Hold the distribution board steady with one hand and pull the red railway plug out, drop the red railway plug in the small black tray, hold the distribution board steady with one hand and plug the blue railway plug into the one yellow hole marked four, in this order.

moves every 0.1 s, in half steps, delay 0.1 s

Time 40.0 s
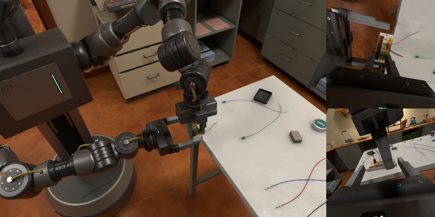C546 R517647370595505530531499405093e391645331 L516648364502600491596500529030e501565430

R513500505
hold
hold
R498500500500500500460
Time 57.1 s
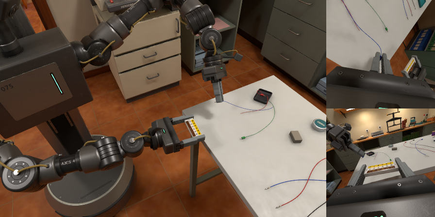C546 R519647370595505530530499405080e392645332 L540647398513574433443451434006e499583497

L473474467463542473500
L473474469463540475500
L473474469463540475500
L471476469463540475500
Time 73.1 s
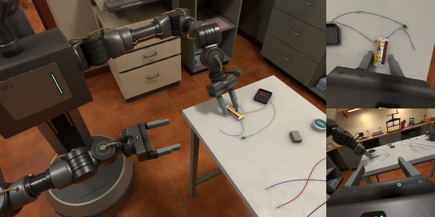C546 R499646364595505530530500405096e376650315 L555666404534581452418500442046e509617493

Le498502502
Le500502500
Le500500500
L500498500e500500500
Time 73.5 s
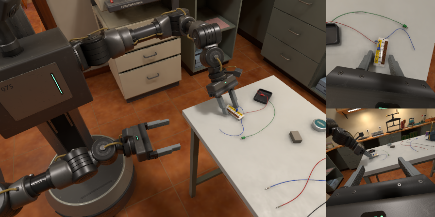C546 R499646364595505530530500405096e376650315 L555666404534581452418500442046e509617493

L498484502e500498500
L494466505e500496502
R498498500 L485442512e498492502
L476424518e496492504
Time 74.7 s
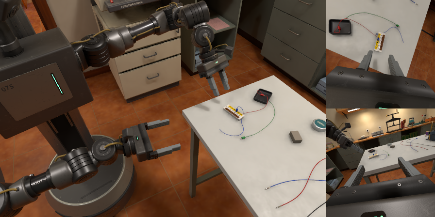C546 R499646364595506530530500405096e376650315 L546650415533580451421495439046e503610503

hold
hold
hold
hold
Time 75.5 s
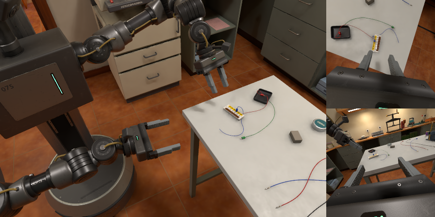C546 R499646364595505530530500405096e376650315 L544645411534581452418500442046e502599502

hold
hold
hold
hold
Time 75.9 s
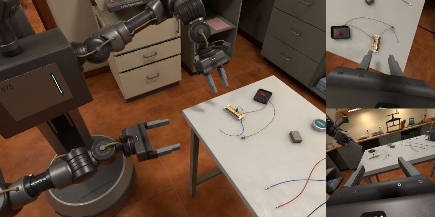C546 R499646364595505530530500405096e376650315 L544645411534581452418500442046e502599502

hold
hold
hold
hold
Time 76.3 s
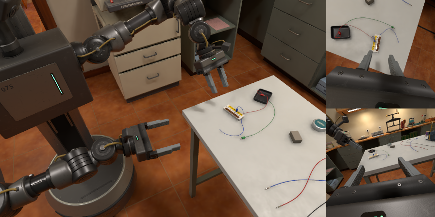C546 R499646364595505530530500405096e376650315 L544645411534581452418500442046e502599502

done
